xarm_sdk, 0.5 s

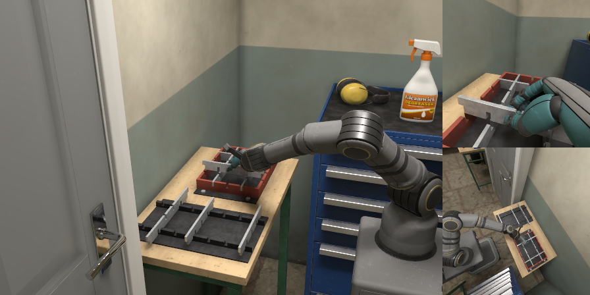R 571 -123 62, 68 -14 -72, -9 -99 10, 0, tips 13 33 104, 20 45 105, 5 45 105. Base. Camera 173 1078 731, 30 -85 -43, -95 -32 -2
arm.set_servo_cartesian([571.2, -123.3, 62.1, 171.7, -43.2, 0.6])
arm.set_gripper_position(0)
arm.move_thumb(12.8, 33.2, 103.6)
arm.move_index(19.8, 45.3, 104.8)
arm.move_middle(5.0, 44.8, 105.1)
base.move(0.0, 0.0, 0.0)

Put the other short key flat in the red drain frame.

arm.set_servo_cartesian([570.9, -123.1, 45.4, 169.9, -42.6, 1.6])
arm.move_thumb(17.0, 69.2, 80.6)
arm.move_index(15.5, 27.3, 94.8)
arm.move_middle(3.0, 22.8, 89.1)
base.move(0.0, -0.1, 0.0)
